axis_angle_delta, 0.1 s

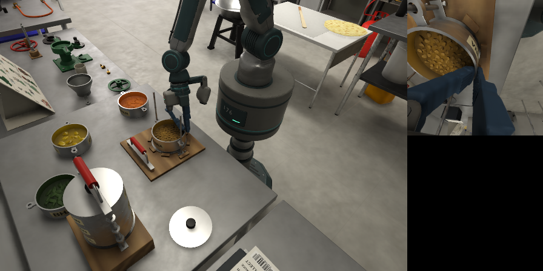R 449 -14 66, 17 35 -92, -89 46 0, 3. Camera 922 469 707, -54 -45 -71, -67 74 5

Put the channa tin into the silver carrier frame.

position: 0.0 0.0 0.1; rotation: -0.36 -0.93 0.09 0.1; gripper: 0.0
